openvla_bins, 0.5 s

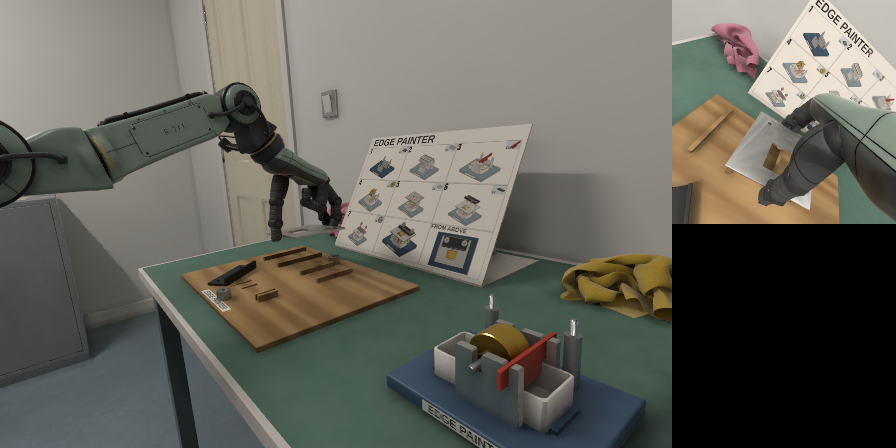R -66 6 763, 7 98 20, 82 -17 55, 106, tips 20 -4 149, 30 121 151, 8 121 150, -13 52 67. Camera 251, -7 -98 -20

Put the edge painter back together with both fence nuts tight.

170 125 45 129 130 129 201 128 128 128 128 128 128 128 128 128 128 128 128
